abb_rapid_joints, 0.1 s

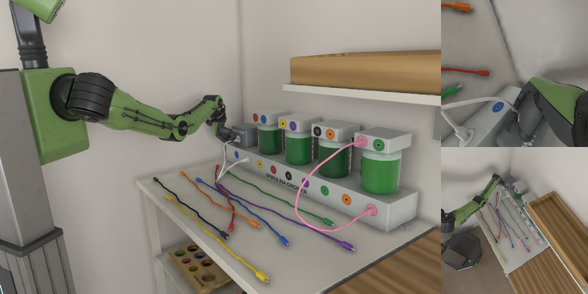R joints 59 1 44 -70 -81, 763 -208 110, 36 -60 -71, 45 78 -43, 1, tips 18 33 106, 19 53 107, 6 44 74, -10 40 66. Torso joints 729. Base. Camera -513 -856 508, 84 47 -28, 47 -88 -6
MoveAbsJ [59.2,0.6,44.4,-69.6,-81.0], vmax, fine, tool0;
g_MoveTo 0.5;
Set_thumb [18.2,32.8,106.1];
Set_index [19.1,52.9,107.3];
Set_middle [5.8,43.7,73.8];
Set_ring [-9.9,40.2,65.6];
Set_torso [729.2];
Set_base [0.0,0.0,0.0];

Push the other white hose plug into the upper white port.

MoveAbsJ [61.0,1.1,41.2,-67.8,-81.5], vmax, fine, tool0;
g_MoveTo 0.2;
Set_thumb [18.2,41.2,103.0];
Set_index [20.2,46.9,104.3];
Set_middle [6.3,43.7,71.3];
Set_ring [-9.9,40.2,63.1];
